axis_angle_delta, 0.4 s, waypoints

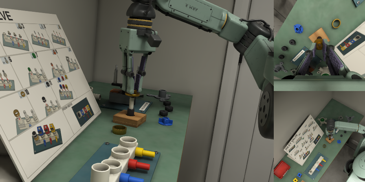R 575 -175 102, 0 0 -100, 70 71 0, 19. Base. Camera 410 593 261, 19 -96 -21, -97 -22 10

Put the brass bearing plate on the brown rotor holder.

position: -0.1 0.0 -1.0; rotation: -0.39 -0.90 0.20 0.1; gripper: 1.3
base: 0.0 0.0 0.0
